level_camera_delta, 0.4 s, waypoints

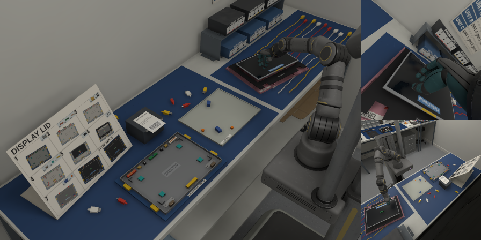R 401 1083 1555, -3 100 6, -46 -7 88, 16, tips 13 25 105, 18 54 106, 4 53 105. Base. Camera 1169, 0 68 73, 100 0 0

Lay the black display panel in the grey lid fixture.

R499500499500500500500t500499500i500500500m500501500 B499466500
